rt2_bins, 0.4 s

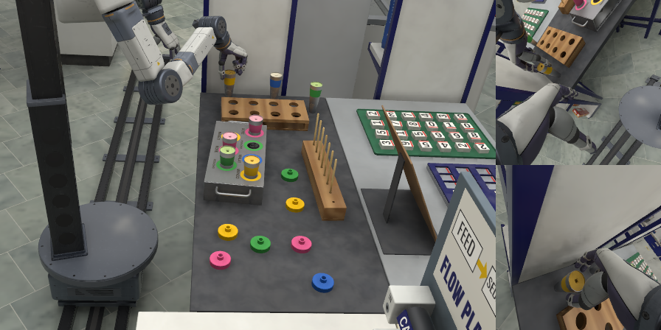R 501 5 106, 0 0 -100, 91 42 0, 56, tips 15 12 125, 24 82 125, 6 82 125, -10 40 66, -22 39 59. L 267 83 130, -23 18 -96, -78 55 29, 96, tips 15 12 123, 21 -106 124, 4 -106 125, -13 -107 122, -28 -104 102. Base. Camera -42 -1690 953, 29 77 -57, 95 -30 7

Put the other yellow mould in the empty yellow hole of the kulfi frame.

0 128 128 126 128 128 128 139 128 135 128 128 121 128 128 121 128 128 128 128 128 128 128 128 128 128 128 128 128 0 128 128 128 128 128 128 128 128 128 128 128 128 128 128 128 128 128 128
